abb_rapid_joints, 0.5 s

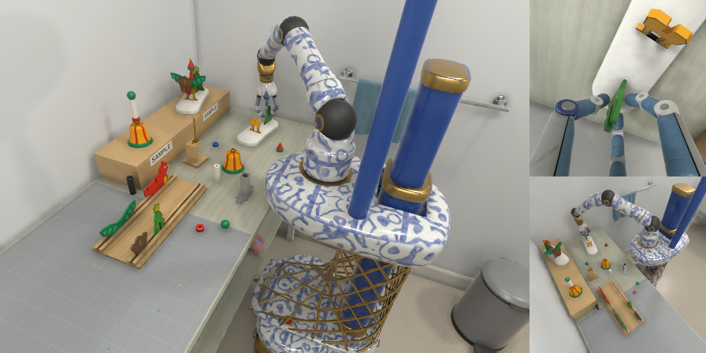R joints 47 58 -7 69 3 56 -41, 413 -449 63, -8 1 -100, 98 -18 -8, 27, tips 0 -22 146, 18 11 146, -18 11 147. Torso joints 531. Base. Camera -36 857 766, 25 -75 -61, -93 -36 6
MoveAbsJ [46.7,58.2,-6.6,68.9,2.7,56.5,-41.2], vmax, fine, tool0;
g_MoveTo 26.6;
Set_thumb [0.0,-21.7,146.3];
Set_index [18.3,10.6,146.2];
Set_middle [-18.2,10.5,146.6];
Set_torso [531.5];
Set_base [0.0,0.0,0.0];

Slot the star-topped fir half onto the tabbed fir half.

MoveAbsJ [44.1,47.0,-6.8,75.7,2.2,60.9,-39.6], vmax, fine, tool0;
g_MoveTo 38.5;
Set_thumb [0.0,-26.9,146.3];
Set_index [23.9,13.8,146.2];
Set_middle [-23.7,13.7,146.7];
Set_base [0.0,0.1,0.0];
